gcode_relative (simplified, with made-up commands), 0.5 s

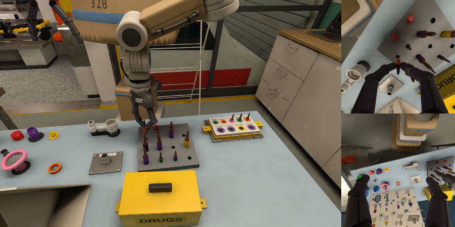R 282 -132 347, 0 0 -100, 0 100 0, 126, tips 0 -74 146, 0 74 147. L 358 144 91, 1 0 -100, 49 87 0, 6, tips 0 12 145, 0 -11 146. Base. Camera 786 295 505, -77 -11 -63, -15 99 1

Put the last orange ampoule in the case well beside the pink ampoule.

T1 G91 G1 X-0.2 Y-0.1 Z0.0
T2 G91 G1 X-34.5 Y76.0 Z39.1 A0.0 B0.0 C0.0 S0.0
